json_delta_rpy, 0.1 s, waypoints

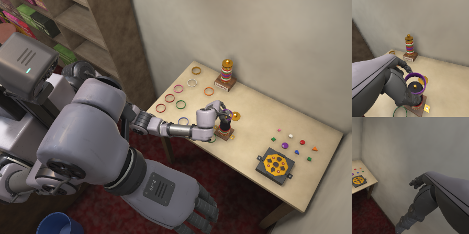R 602 -143 764, 0 0 -100, 100 0 0, 96, tips 15 -12 123, 26 105 124, 5 106 125, -16 106 122, -40 102 103. L 586 411 178, 46 19 -87, 44 -90 4, 36, tips 15 -10 124, 23 -78 125, 5 -45 62, -12 -43 56, -28 -39 51. Base. Camera 674 -231 1222, -25 46 -85, 94 34 -9

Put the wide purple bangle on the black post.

{"right": {"position": {"x": -0.2, "y": 0.3, "z": -0.5}}, "left": {"position": {"x": 0.2, "y": 0.1, "z": -14.4}, "grip": 0.22, "thumb": {"thumb_x": 1.8, "thumb_y": -12.0, "thumb_z": -0.9}, "index": {"index_x": -1.0, "index_y": 11.2, "index_z": -1.8}, "middle": {"middle_x": 0.0, "middle_y": -0.1, "middle_z": 0.0}, "ring": {"ring_x": 0.1, "ring_y": -0.1, "ring_z": 0.0}, "little": {"little_x": 0.4, "little_y": 0.8, "little_z": 0.6}}, "base": {"forward": 0.0, "left": -0.1, "turn_left": 0.0}}
